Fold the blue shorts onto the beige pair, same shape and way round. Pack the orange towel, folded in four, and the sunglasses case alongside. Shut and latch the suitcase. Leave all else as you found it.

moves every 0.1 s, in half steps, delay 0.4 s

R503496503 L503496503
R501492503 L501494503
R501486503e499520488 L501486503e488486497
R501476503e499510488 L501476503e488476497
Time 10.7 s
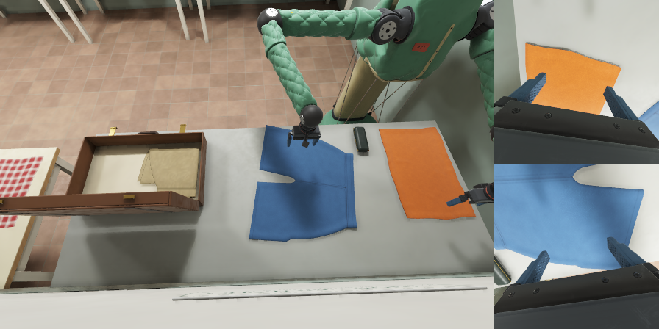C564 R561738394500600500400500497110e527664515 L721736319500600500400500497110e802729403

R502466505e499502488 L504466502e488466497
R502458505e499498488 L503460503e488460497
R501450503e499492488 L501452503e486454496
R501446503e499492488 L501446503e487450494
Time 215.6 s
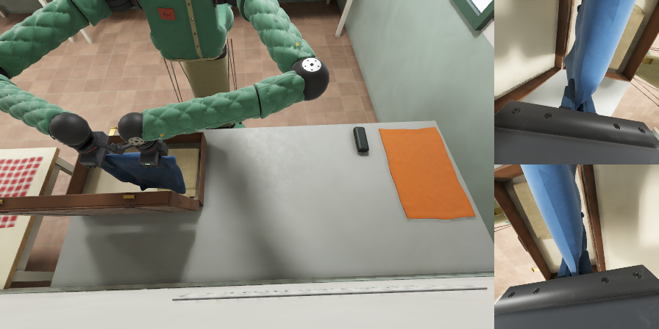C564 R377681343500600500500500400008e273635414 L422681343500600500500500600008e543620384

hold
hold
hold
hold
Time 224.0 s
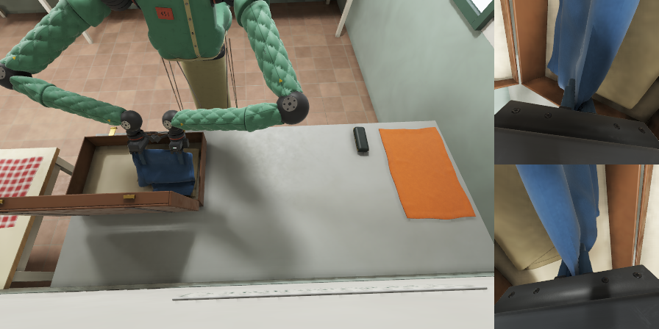C564 R374745377500588453500453412008e260665442 L419745377500588453500547588008e538659389

hold
hold
R501498507 L502498505
R501502512500500500500 L502502510
R501506516 L501506516500500500500
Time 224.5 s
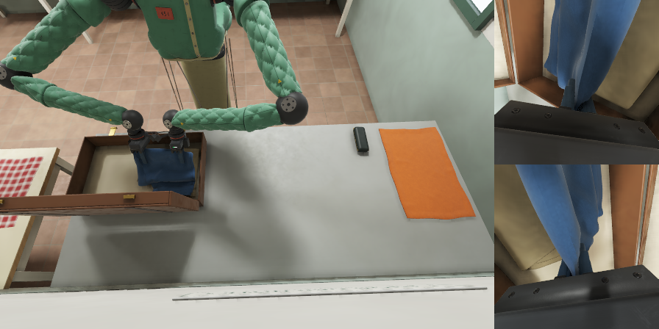C564 R375745378500588453500453412008e260665442 L419746378500588453500547588008e538659389

R501508518 L502508521502500501500
R501510522503500499500 L501510522
R502512525 L503512523502502501500
R501512527 L502514525
R501512527502500501500 L502512525502500501500
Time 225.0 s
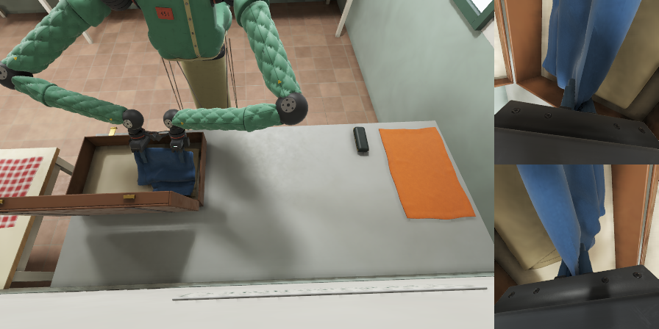C564 R374747380500588453500453412008e259666444 L419747380500588453500547588008e538661389

R501514527e501502498 L501512527
R502514525503500499500 L501514527503500499500
R501512522504500500500 L500514524504500500500
R501510522 L500510520
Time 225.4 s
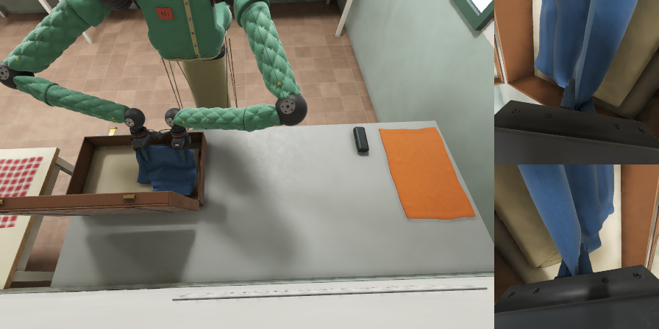C564 R374750385500589455499455411008e259667446 L419750385499589455501545589008e538664391

R502508519 L501508516e496504500
R501504512 L501504512
R501500507 L501500507500500500500
hold
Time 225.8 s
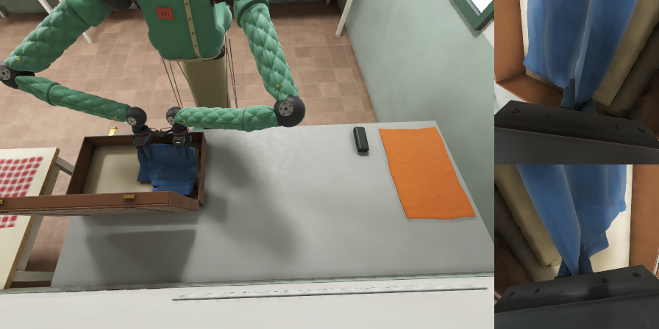C564 R374753390500590457499457410008e259668446 L419753390500590457501543590008e537667391

hold
hold
R503502503504500500500 L505504504502500501500
R504508506506500501500 L506510507504500500500
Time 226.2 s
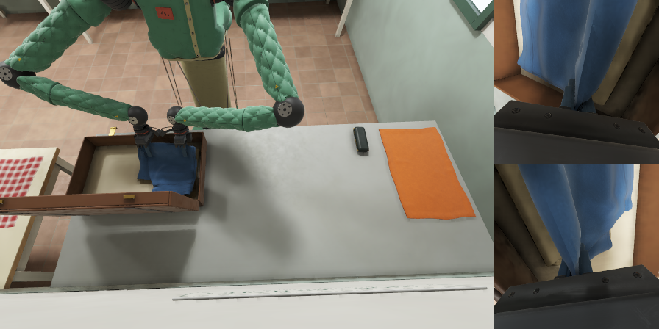C564 R374755392500590457499457410008e258668447 L419755391500590457501543590008e537667391

R506508507504500500500 L506508507506500501500
R506506507504500500514 L505504504504500500514
L503502503502500501500
L501500503
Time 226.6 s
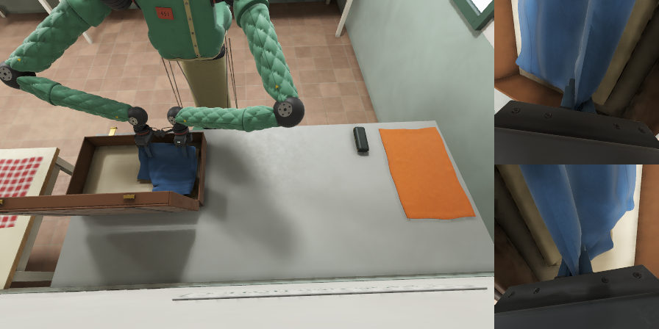C564 R374756392500591460499460409008e259669446 L419756392500591459501541591008e537668392

hold
R502496501500500500522 L502496501500500500522
L501496503
R502492505500500500507 L502492505500500500507
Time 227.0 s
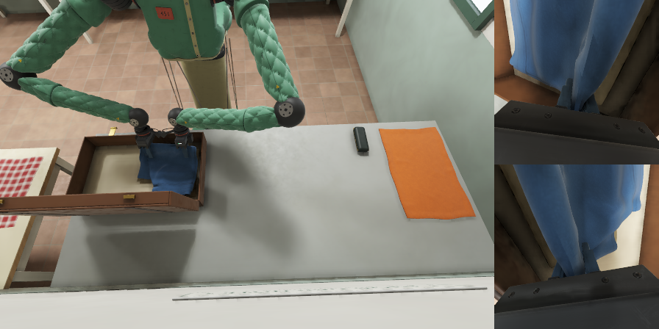C564 R375757393500592462499462408022e259669446 L420757392499592461501539592022e538668392

R501484512497500501500 L502484510497500501500
R501474516496500500500 L501476516496498500500
R502468521496500500500 L501468522496500500500
R500464524496500500500 L500464524496500500500
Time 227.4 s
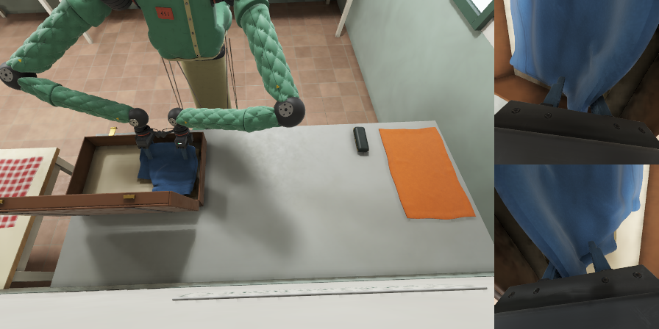C564 R375757393500592462499462408050e259669446 L420757393499592461501539592050e538668392

R501460527 L502460525e495484491
R501458527 L501458527
R502454525504500502500 L501454527504500500500
R501450522508500501500 L501450522509500500500
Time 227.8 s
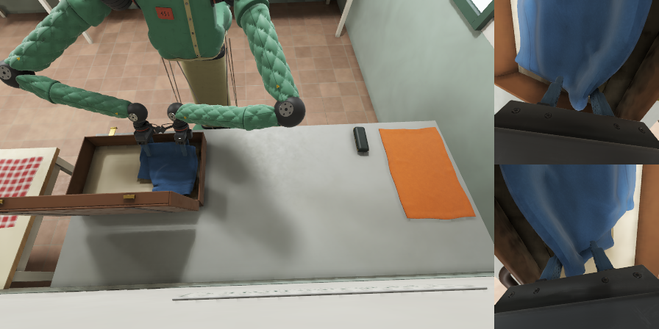C564 R375751397500591459499459409050e257667448 L420751396499591458500542591050e538667392

R501442512515500500500 L503444512513500500500
R501438503520500500500e497460479 L501438503520500500500
R503438488524500500500 L501438487524500500500
R503436473526500501500 L503436475527500499500e517450492
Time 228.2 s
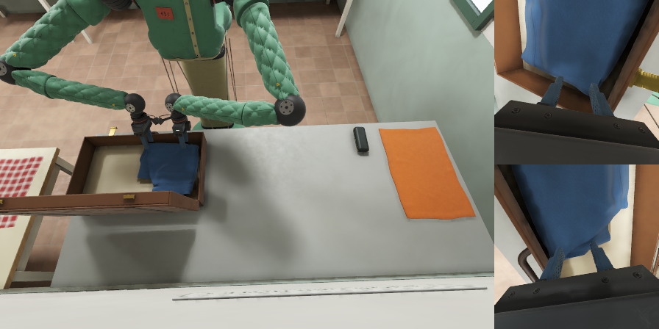C564 R374741402500592461499461408050e255664449 L420741402500592461500539592050e538663390

R505438460529500500500 L505438460529500500500e520448494
R505440452527500499500 L504442453528500502500
R505444445524500500500 L504446447524500500500
R503450444520500500500 L503450444520500500500
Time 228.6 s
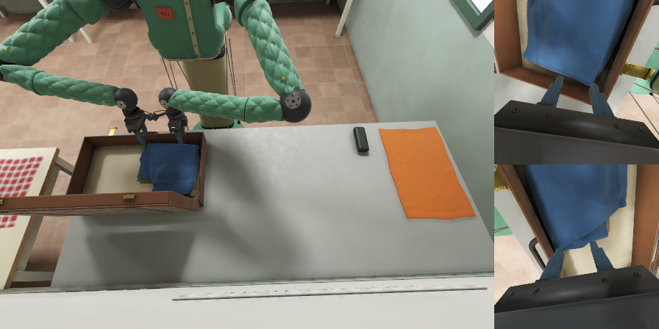C564 R374728399500597478499478403050e255655444 L420727399500597478500522597050e542654389

R504460453513500500500 L502460452513500500500
R501468463509500500500 L502468461509500500500
R502478477504500500500 L504478477
R503488488502500501500 L503486488
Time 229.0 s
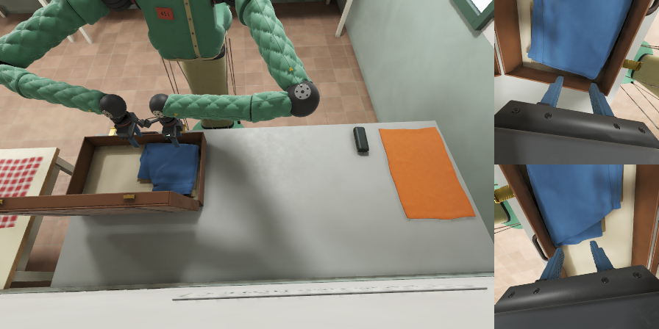C564 R375716387500600496499496400050e258650436 L420716387500600496500504600050e545646388

R504492495
L502498501
hold
hold
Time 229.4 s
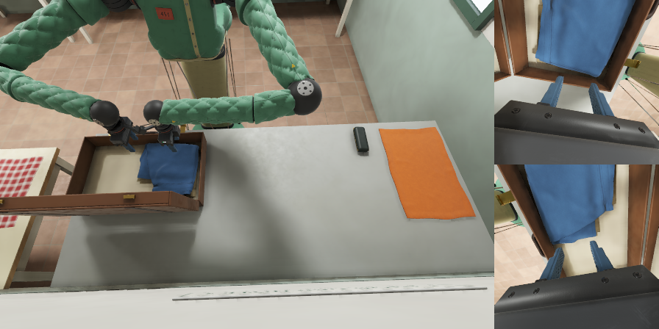C564 R375712381500600501499501400050e260648432 L420711381500600500500500600050e545643388

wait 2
B500501500
B500504500
B500509501
B499515501
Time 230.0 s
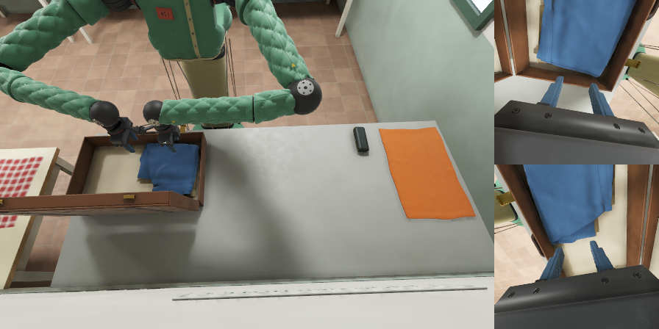C564 R375711381500600501499501400050e261648432 L420711380500600500500500600050e545643388

B499519501
B499524502
B499530503
B499534503
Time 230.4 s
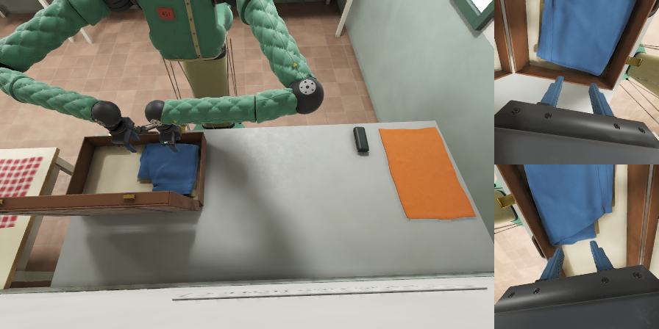C564 R379712381501600501499501400050e265648431 L424712380500600500500500600050e550643388

B499538504
B498543504
B498547504
B498549505
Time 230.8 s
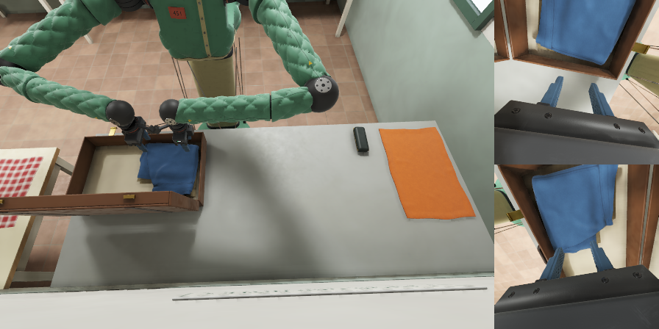C564 R393711381500600501500501400050e278648431 L438711381500600500499500600050e563643390

B498553506
B498557505
B498559505
B498563506
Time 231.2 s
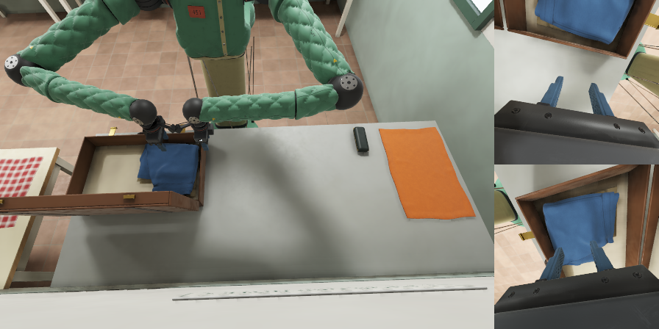C564 R415711382500600501502501400050e299648430 L460711383500600500498500600050e585643393

B497564506
B497566506
B498569507
B498568507
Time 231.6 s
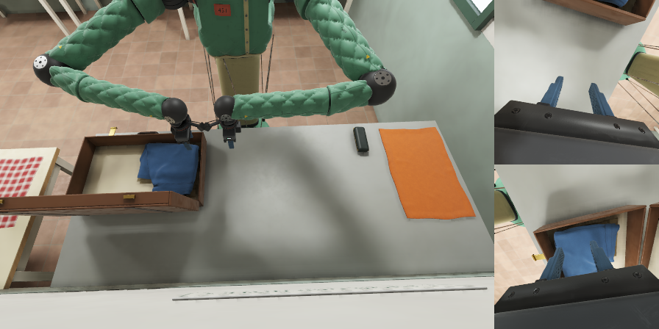C564 R443711383500600501503501400050e327648430 L488711385500600500496500600050e613643397

L502498501 B497570507
B497571506
B497569506
B497571507
